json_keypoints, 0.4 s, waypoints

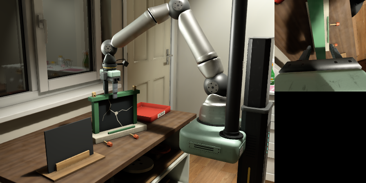R 513 144 205, 0 0 -100, -94 33 0, 64. Camera -326 1251 515, 52 -83 -21, -85 -53 0
{"arm": {"points": [512.8, 144.9, 324.9, 552.4, 130.4, 205.0, 473.0, 158.3, 204.9]}}

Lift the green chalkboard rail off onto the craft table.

{"arm": {"points": [512.7, 144.8, 325.4, 533.5, 137.0, 205.4, 491.9, 151.7, 205.3]}}
